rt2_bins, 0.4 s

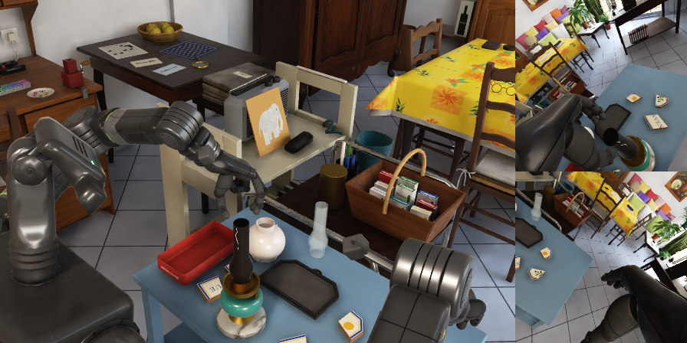R 362 -482 360, 0 0 -100, 100 0 0, 96, tips 15 -12 123, 21 106 124, 4 106 125, -13 107 122, -28 104 102. L 459 -42 318, -6 -13 -99, -90 44 0, 47, tips 15 -16 124, 24 -78 125, 6 -78 125, -10 -40 66, -21 -39 60. Base. Camera -165 -614 919, 65 55 -51, 65 -76 2

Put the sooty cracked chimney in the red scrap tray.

0 128 128 128 128 128 128 0 128 128 128 128 128 128 128 128 128 128 128 128 128 128 128 128 128 114 128 128 128 129 128 128 128 128 128 128 128 128 128 128 128 128 128 128 128 128 128 128
